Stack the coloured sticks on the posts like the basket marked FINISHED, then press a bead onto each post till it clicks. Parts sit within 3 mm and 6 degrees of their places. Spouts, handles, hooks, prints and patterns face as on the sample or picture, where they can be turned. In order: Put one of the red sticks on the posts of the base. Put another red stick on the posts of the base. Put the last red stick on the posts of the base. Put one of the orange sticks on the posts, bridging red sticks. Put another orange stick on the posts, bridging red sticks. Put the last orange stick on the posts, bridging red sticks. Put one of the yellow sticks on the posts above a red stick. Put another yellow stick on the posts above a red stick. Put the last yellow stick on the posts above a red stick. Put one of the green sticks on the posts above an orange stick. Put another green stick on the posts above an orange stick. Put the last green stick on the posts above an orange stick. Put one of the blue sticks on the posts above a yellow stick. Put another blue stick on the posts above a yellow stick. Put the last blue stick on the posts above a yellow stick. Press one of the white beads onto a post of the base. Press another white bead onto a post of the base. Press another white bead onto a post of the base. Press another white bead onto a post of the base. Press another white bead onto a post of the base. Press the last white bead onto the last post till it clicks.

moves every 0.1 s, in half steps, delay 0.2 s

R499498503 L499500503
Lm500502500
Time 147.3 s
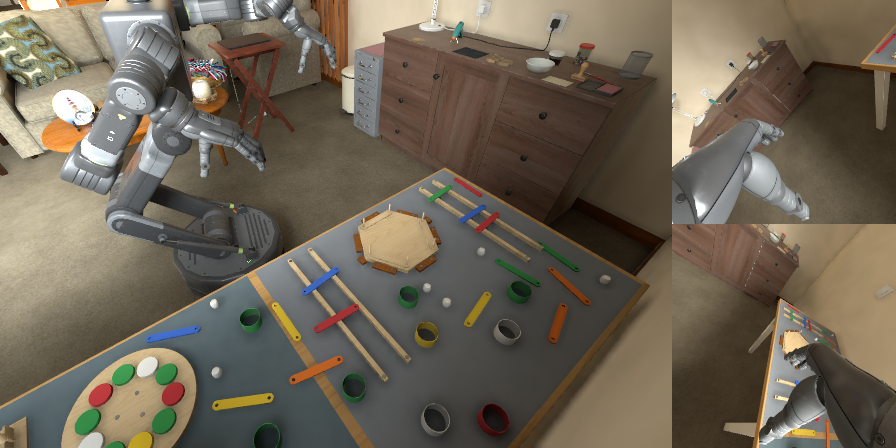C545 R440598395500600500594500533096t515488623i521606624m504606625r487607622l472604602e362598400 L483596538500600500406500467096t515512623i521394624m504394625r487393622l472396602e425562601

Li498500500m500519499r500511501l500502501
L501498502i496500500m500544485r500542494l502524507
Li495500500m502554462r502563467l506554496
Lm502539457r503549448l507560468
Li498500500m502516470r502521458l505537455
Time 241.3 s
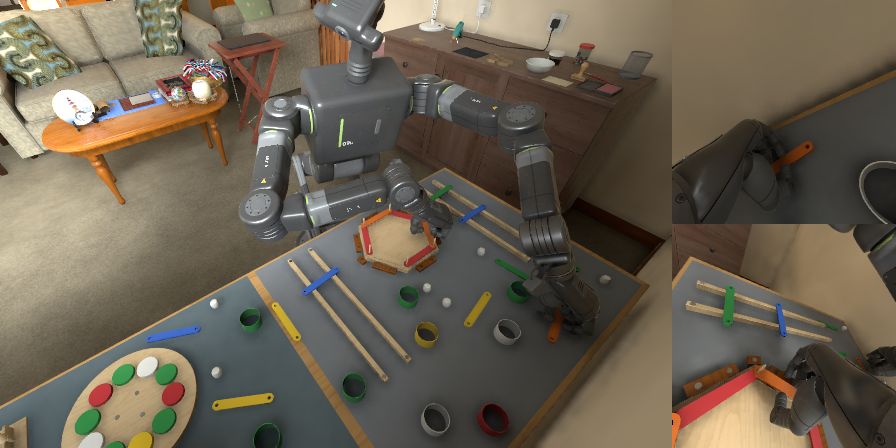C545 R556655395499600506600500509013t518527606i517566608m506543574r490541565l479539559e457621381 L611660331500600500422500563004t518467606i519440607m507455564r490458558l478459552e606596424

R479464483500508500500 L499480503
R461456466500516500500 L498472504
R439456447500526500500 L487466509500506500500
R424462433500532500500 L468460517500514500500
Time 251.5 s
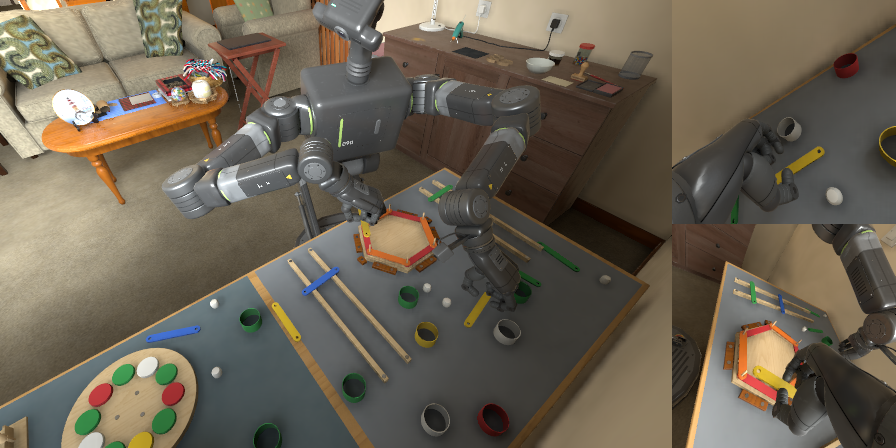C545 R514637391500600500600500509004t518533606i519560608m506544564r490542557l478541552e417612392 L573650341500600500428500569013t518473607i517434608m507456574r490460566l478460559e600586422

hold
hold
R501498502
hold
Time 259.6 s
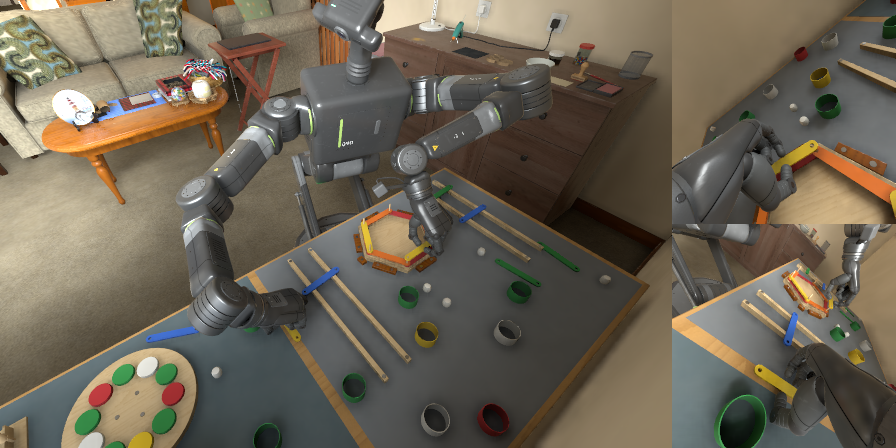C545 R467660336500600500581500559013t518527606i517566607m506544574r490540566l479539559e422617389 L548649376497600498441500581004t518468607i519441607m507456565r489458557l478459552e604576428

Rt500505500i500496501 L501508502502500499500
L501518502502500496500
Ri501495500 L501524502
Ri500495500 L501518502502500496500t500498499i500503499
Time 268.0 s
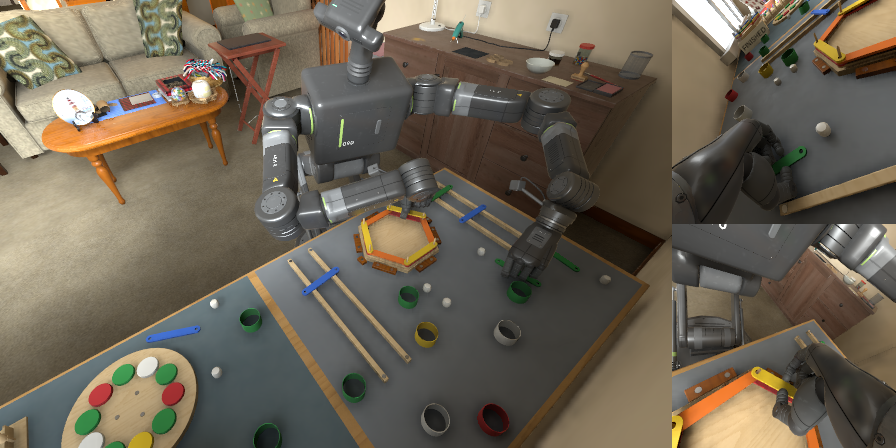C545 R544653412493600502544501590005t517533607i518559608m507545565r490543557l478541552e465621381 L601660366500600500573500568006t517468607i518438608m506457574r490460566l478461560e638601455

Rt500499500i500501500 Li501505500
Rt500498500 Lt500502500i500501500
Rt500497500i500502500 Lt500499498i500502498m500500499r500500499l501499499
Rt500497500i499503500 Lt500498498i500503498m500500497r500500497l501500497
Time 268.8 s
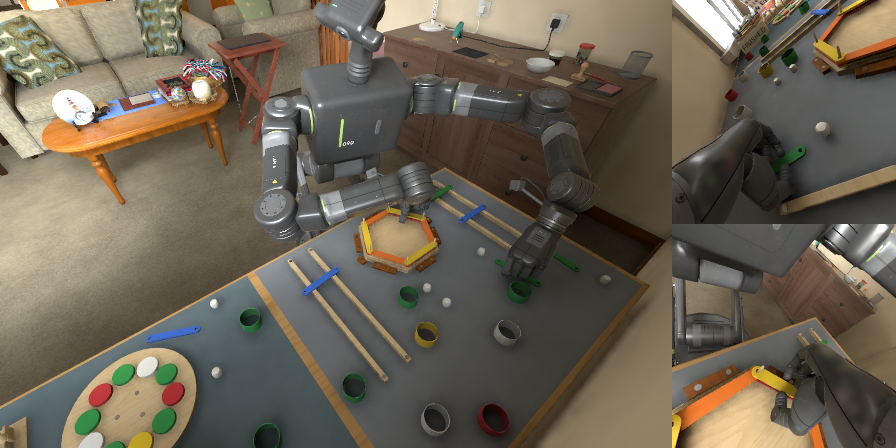C545 R544654412494600502544501590013t517527606i517566608m507544568r490542560l478540555e464622381 L601660366500600500573500568004t517467606i518440607m506457570r490460562l479461556e638601455

Lm500500497r500500497l500499498
Rm500499503l500500502
Rr500500502 Lm500500497r500499498l500499499
hold
Lm500499498r500499499l500499499
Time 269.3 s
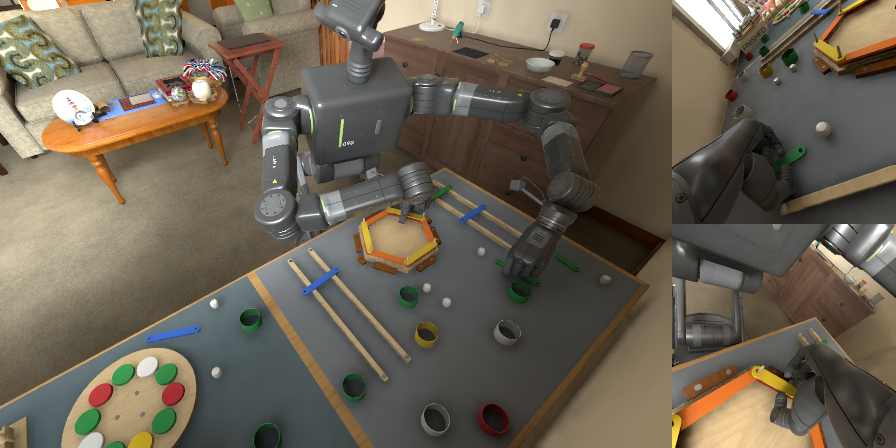C545 R544654412494600502544501590013t517527606i517567608m507543574r490542563l478540558e464622381 L601660366500600500573500568004t518467606i519440607m506457567r490460559l479460554e638601455

Rr500498502l501499501
R494492499500502500500 L498496501
R488484496499506498500r500499501 L498490501
R477474491499516498500 L498480501
R465468487499526498500e445482496 L497472502
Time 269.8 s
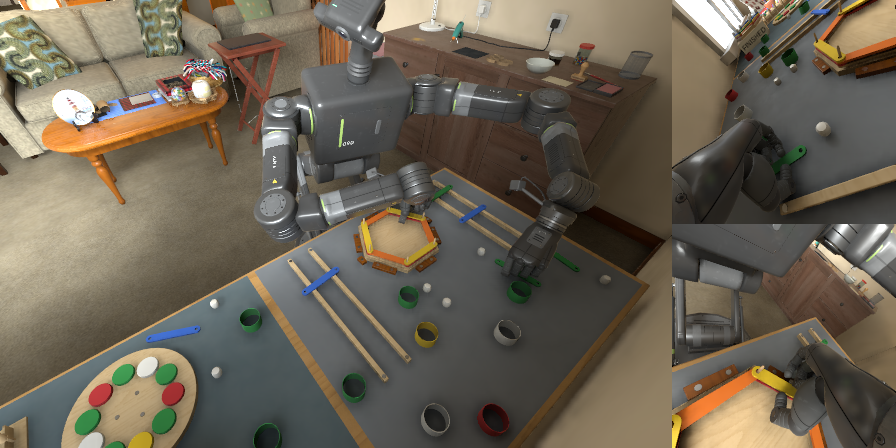C545 R543653411494600502545501589013t517527606i517567608m507543574r490540566l479539559e463621381 L601660366500600500573500568004t518467606i519440608m506456564r490459558l478459553e638601455

R455464479499534498500e430478499 L490464507500502500500
R449464476499540498500e417478502 L478454514500508500500
R446466476499542498500 L458448528500518500500
R443468475499544498500 L433448547500528500500e501478504
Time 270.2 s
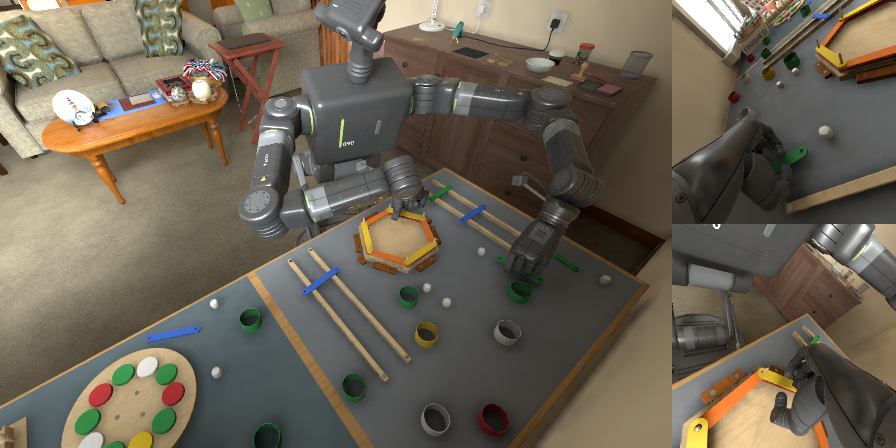C545 R536647408496600502563501578013t517527606i517567608m507543574r490540566l479539559e451617381 L599653367500600500574500567004t518467607i519441608m506456564r490459558l478459553e638599456

R445468474499544498500 L414454562500536500500e499480503
R445472474499544498500 L404456568500540500500e497480499
R446474476499544498500 L402462569500542500500e494486492
R446474476496544498500 L401464568501542502500e491486487
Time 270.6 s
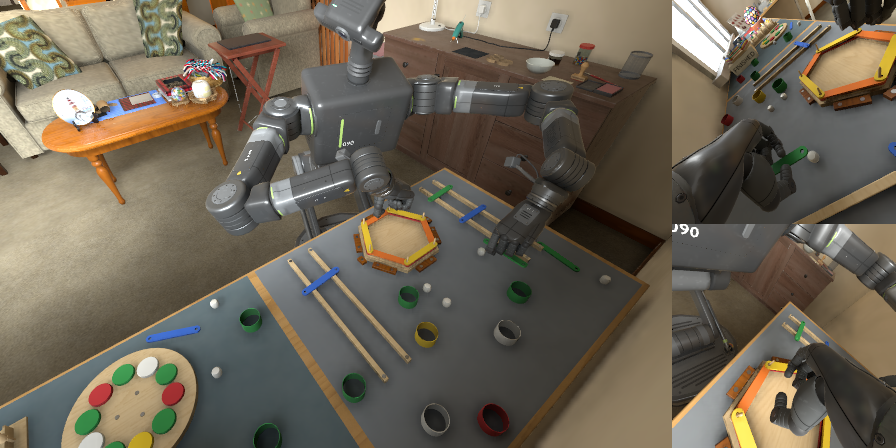C545 R527642403497600503581501559013t517527606i517567608m507543574r490540566l479539559e434614384 L587646376500600500585500552004t518467607i519441608m506456564r490459558l478459553e638595457

R445476474496544498500 L401468568501542502500e488486482
R446476476496542498500 L402470569501540502500
R450482478497540499500 L409478565500538500500
R456486481497534499500 L422486556500532500500
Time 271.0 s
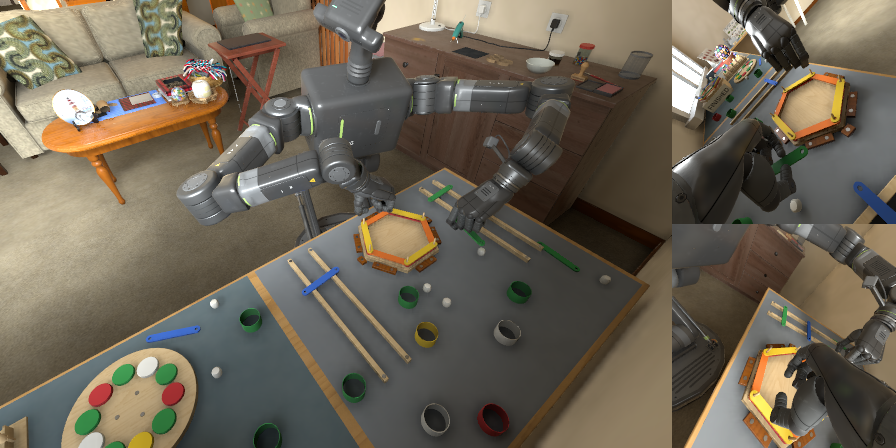C545 R517637398500600501594500534013t517527606i517567608m507543574r490540566l479539559e419610390 L569639388500600500596500527004t518467607i519441608m506456564r490459558l478459553e637592455

R468492485497524499500 L446496538500524500500
R481498493500516500500 L473508520
R492502498 L491512508501504502500
L499508503
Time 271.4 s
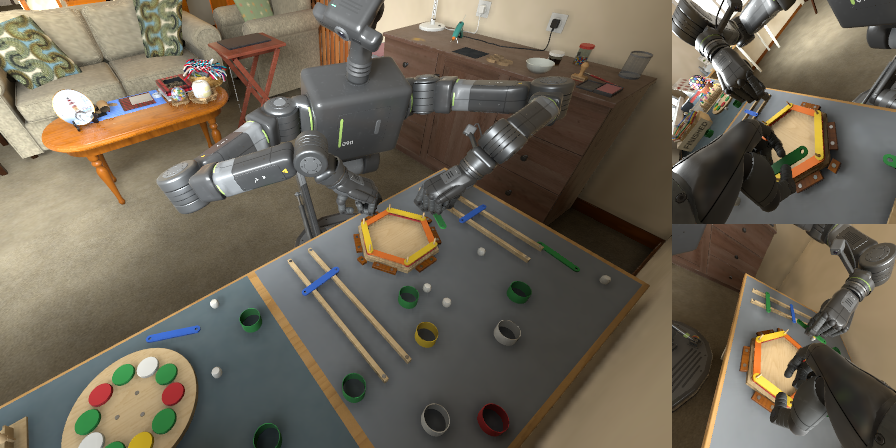C545 R508635394501600500599500512013t517527606i517567608m507543574r490540566l479539559e411609395 L555638398501600500600499507004t518467607i519441608m506456564r490459558l478459553e634591451

hold
hold
hold
hold
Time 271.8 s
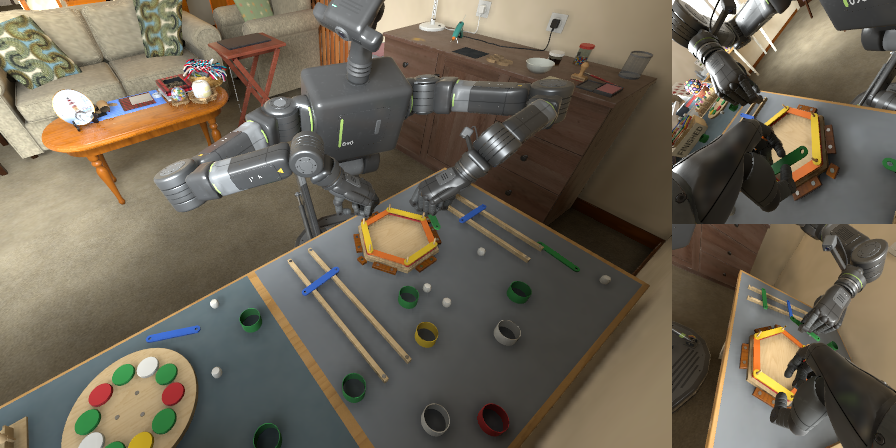C545 R508636394500600500599500511013t517527606i517567608m507543574r490540566l479539559e410609396 L555639398500600500600500507004t518467607i519441608m506456564r490459558l478459553e634592451

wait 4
R501498502 L502498503
Lt500496498i500504499r500499499
L501500502
R501498502
hold
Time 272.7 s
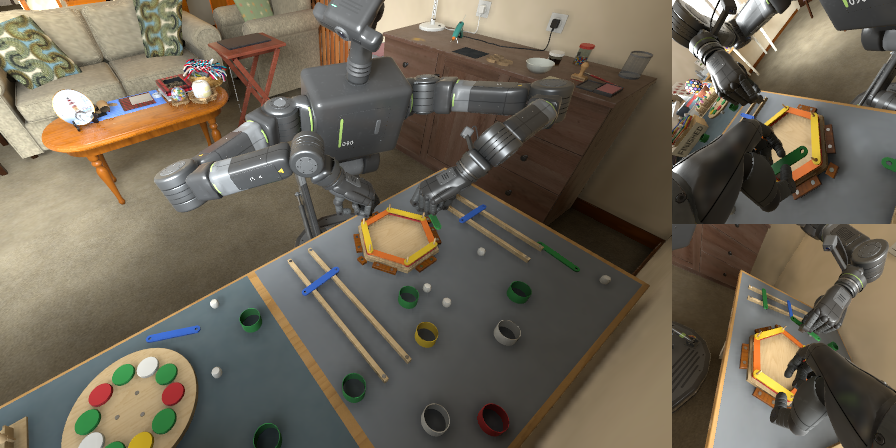C545 R508636394500600500599500511013t517527606i517567608m507543574r490540566l479539559e411609395 L555639398500600500600500507004t518467607i518441608m506456564r490458557l478459552e634592451

L501498502
L501504502502500499500
L501514502504500499500e497500495
L501526502507500500500
L503532501507500500500
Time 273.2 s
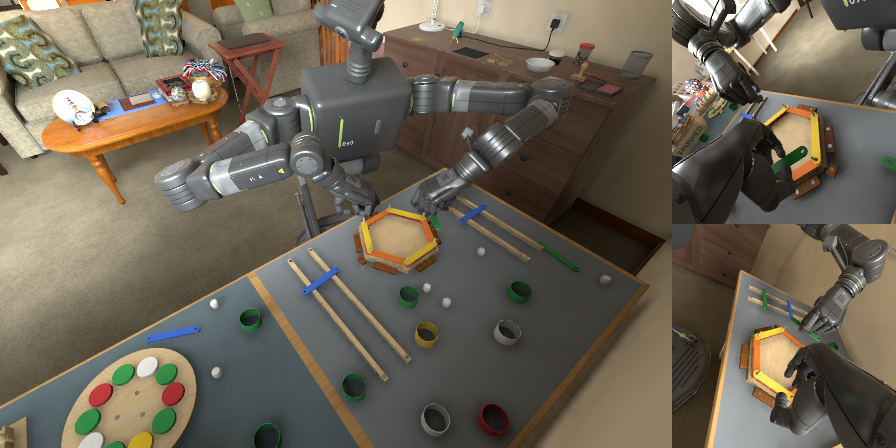C545 R508636394500600500599500511013t517527606i517567608m507543574r490540566l479539559e411609395 L555640398500600501600500507004t518467607i518441608m506456564r490458557l478459552e634593450

L501532502
L501526502503500501500
L501520502
L501514502
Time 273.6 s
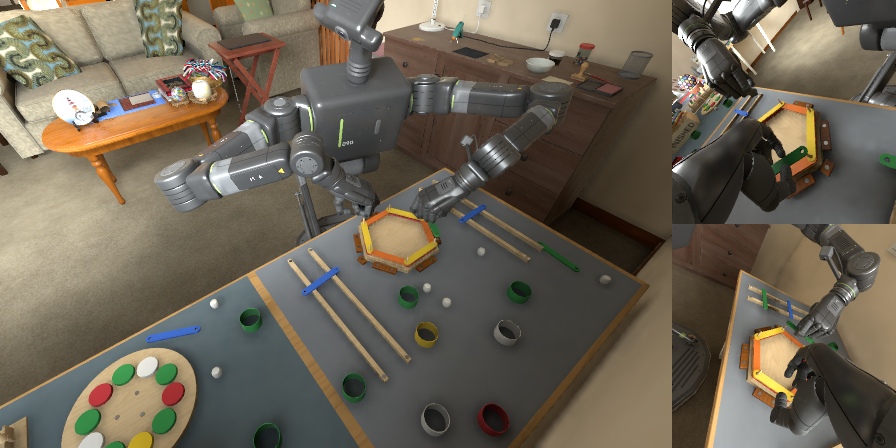C545 R508636394500600500599500511013t517527606i517567608m507543574r490540566l479539559e411609395 L555646398500600505600499507004t518467607i518441608m506456564r490458557l478459552e634595449

L498510501
L498504501
hold
hold
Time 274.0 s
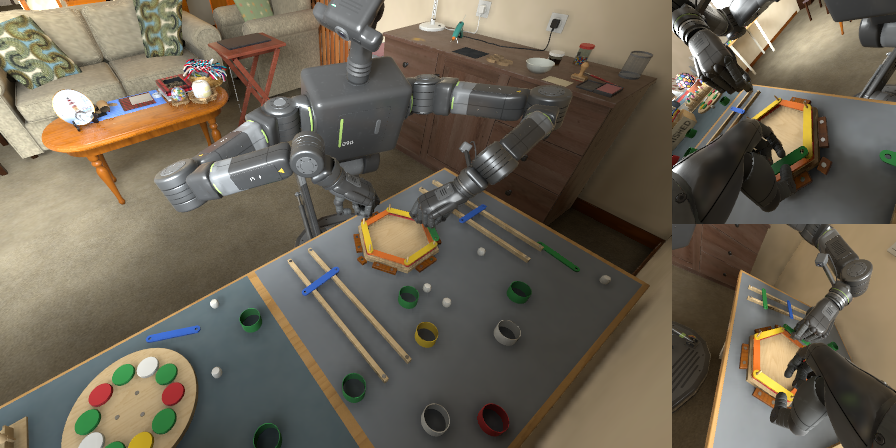C545 R508636394500600500599500511013t517527606i517567608m507543574r490540566l479539559e411609395 L555649398500600505600500507004t518467607i518441608m506456564r490458557l478459552e634596449

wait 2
L501506502497500499500
L499514503494500499500
L501518504
L499512503t500497499
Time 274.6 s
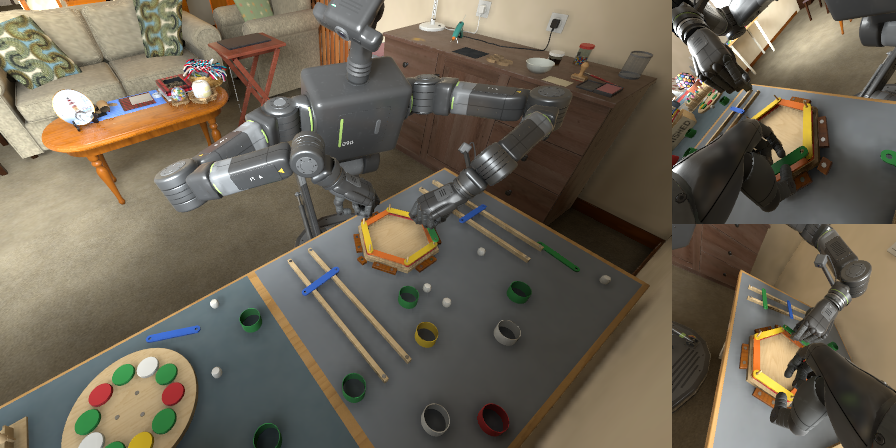C545 R508636394500600500599500511013t517527606i517567608m507543574r490540566l479539559e411609395 L555650398500600504600500507004t518467607i518441608m506456564r490458557l478459552e634597449

L501506502498500501500t500499499i500501499
Lt500501500i500499500
Lt500502500i500498500
Lt500503500i500498500
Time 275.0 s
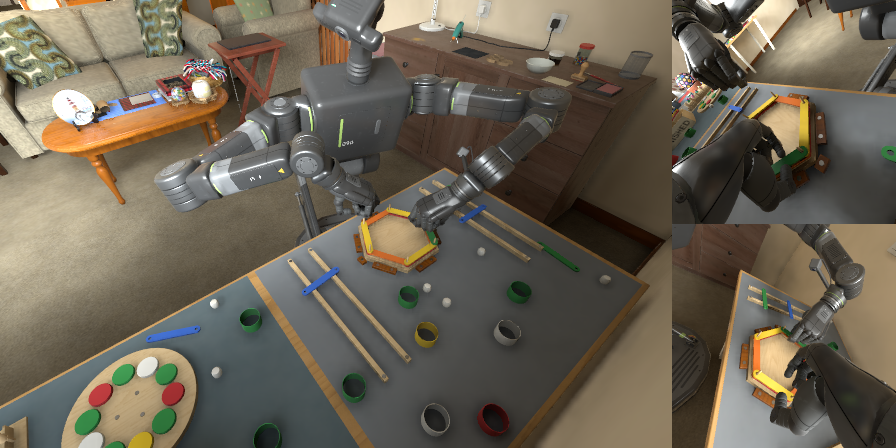C545 R508636394500600500599500511013t517527606i517567608m507543574r490540566l479539559e411609395 L555652398500600503600500507004t518467607i518441608m506456564r490458557l478459552e634598450

Lt500506501i499493500m500501503r500500502l500500502
Lt500504500m500500506l500500503
Lm500501507r500502506l500500503
Lm500500506l501502503
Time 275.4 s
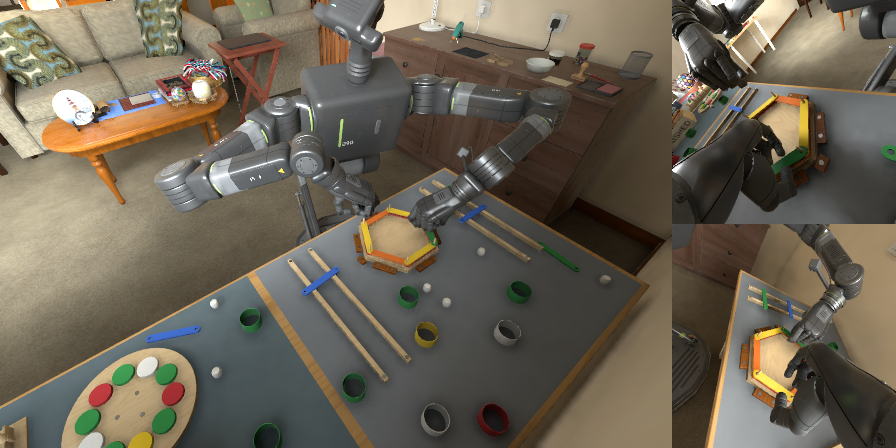C545 R508636394500600500599500511013t517527606i517567608m507543574r490540566l479539559e411609395 L555652398500600502600500507013t518473607i517434608m506456567r490458559l478459554e634598450

Lr499499503l501502503
Lr500500502l500501503
Lm500500501r500500502l500500502
hold
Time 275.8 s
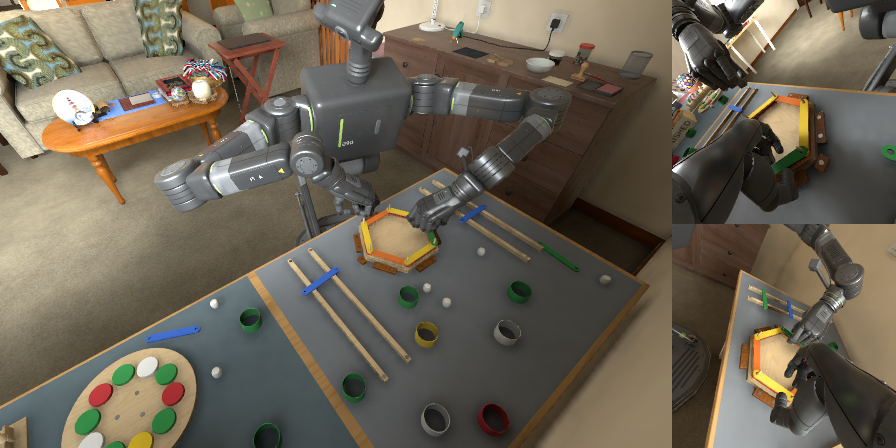C545 R508636394500600500599500511013t517527606i517567608m507543574r490540566l479539559e411609395 L555652398500600502600500507014t518473607i517433608m506457573r490459564l478461558e634598450

Lr500500501
R494496499500504500500 L499492503
R486492493500508500500 L501480504
R466492482498514501500 L505462511500506500500e502480506
R446494469498522501500 L511448524500516500500
R427498455500532500500 L518446538500526500500
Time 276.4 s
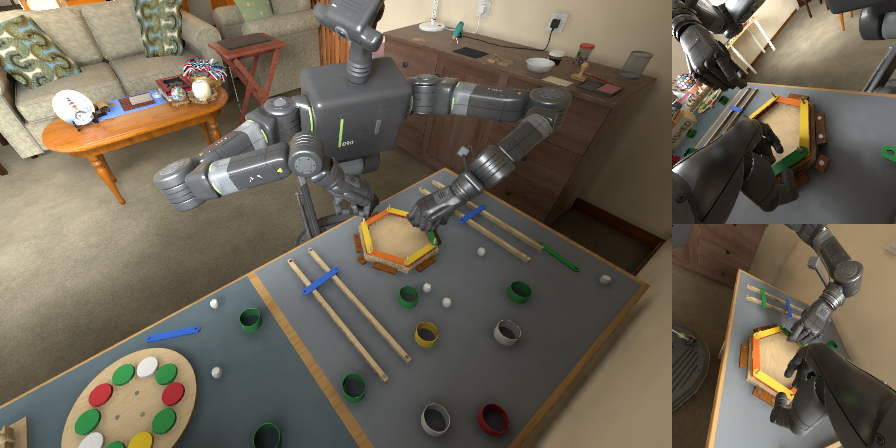C545 R507635393500600500600500508013t517527606i517567608m507543574r490540566l479539559e408608397 L555650398500600502600500507014t518473607i517433608m506457574r490459566l479461559e635597450

R414502446499538498500 L523458549500534500500
R408506441500540500500 L526474554500538500500i500501499
R405510440500542500500 L527486556500540500500
R406510437500542500500 L527494556500540500500
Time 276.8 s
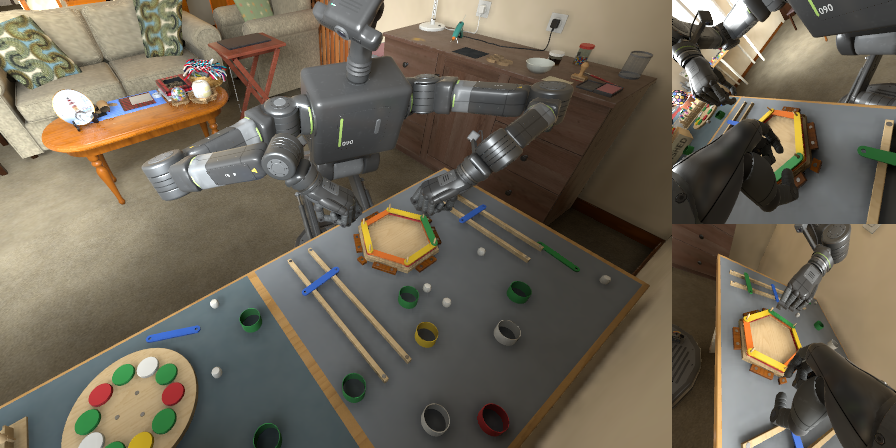C545 R493635384500600499599500487013t517527606i517567608m507543574r490540566l479539559e396607410 L559641405500600502599500489014t518473607i517433608m506457574r490459566l479461559e637595454

R405510440498542501500 L529498555500540500500e509500518
R407510439498540501500 L527502556500540500500
R407510442500540500500 L529506558500540500500
R405512440500542500500 L529512558500540500500
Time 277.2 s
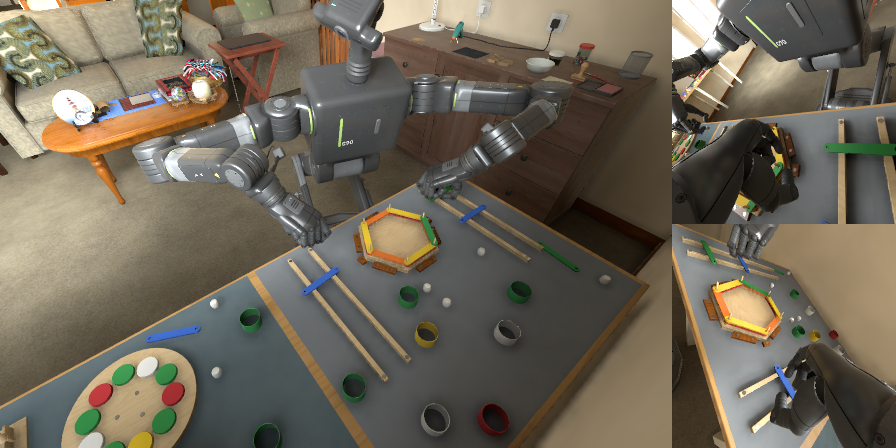C545 R474638372500600500592499460013t517527606i517567608m507543574r490540566l479539559e387606423 L564640416501600501593500463013t518473607i517433608m506457574r490459566l479461559e639595458

R407512442500542500500 L529514555500540500500
R408514441498540501500 L529516555500540500500
R405514440498540501500 L529518555500538500500
R405514440498542501500 L526520550500534500500
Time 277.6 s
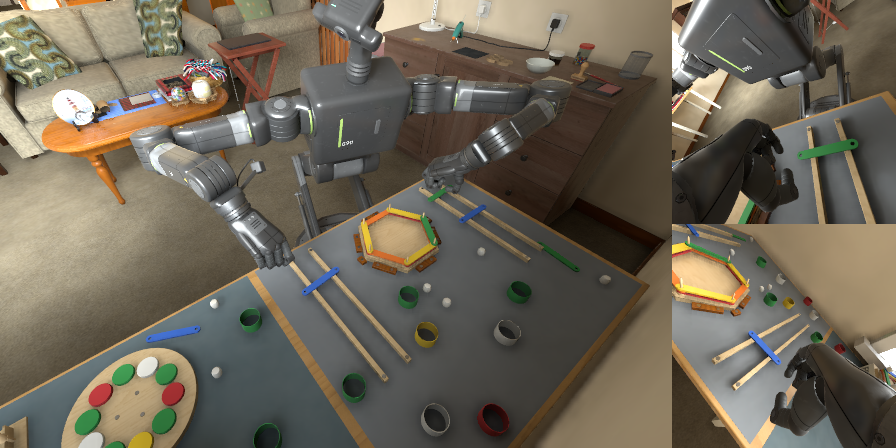C545 R454641359501600500576499435013t517527606i517567608m507543574r490540566l479539559e383604431 L570643428501600500578500437013t518473607i517433608m506457574r490459566l479461559e641598462

R407514442500542500500 L520520542500528500500
R407514439500542500500 L515518531500522500500e504502509
R407516439501542502500 L510516519500514500500
R409516442499540503500 L505508511
